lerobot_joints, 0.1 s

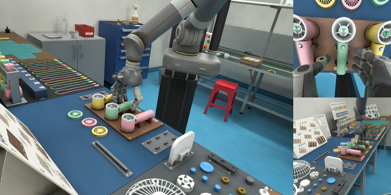R joints -20 50 -63 136 63 50 12, 353 -231 61, 1 -5 -100, -59 -81 3, 67, tips 0 -46 175, 30 44 178, 0 44 178, -30 44 178. Torso joints 809. Base. Camera 1206 -52 502, -90 -10 -42, -16 98 12
{"j1.pos": -19.9, "j2.pos": 50.4, "j3.pos": -62.9, "j4.pos": 136.2, "j5.pos": 62.9, "j6.pos": 49.7, "j7.pos": 12.2, "grip.pos": 44, "thumb_x.pos": 0.0, "thumb_y.pos": -46.3, "thumb_z.pos": 175.4, "index_x.pos": 30.3, "index_y.pos": 44.5, "index_z.pos": 178.3, "middle_x.pos": 0.0, "middle_y.pos": 44.4, "middle_z.pos": 178.2, "ring_x.pos": -30.3, "ring_y.pos": 43.9, "ring_z.pos": 178.4, "t1.pos": 809.5, "forward.pos": 0.0, "left.pos": 0.0, "turn_left.pos": 0.0}

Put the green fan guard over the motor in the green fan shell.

{"j1.pos": -19.9, "j2.pos": 50.3, "j3.pos": -62.9, "j4.pos": 136.2, "j5.pos": 63.0, "j6.pos": 49.7, "j7.pos": 12.2, "grip.pos": 49, "thumb_x.pos": 0.0, "thumb_y.pos": -49.9, "thumb_z.pos": 176.3, "index_x.pos": 30.3, "index_y.pos": 47.1, "index_z.pos": 178.2, "middle_x.pos": 0.0, "middle_y.pos": 47.1, "middle_z.pos": 178.1, "ring_x.pos": -30.3, "ring_y.pos": 47.9, "ring_z.pos": 178.3, "t1.pos": 809.5, "forward.pos": 0.0, "left.pos": 0.0, "turn_left.pos": 0.0}
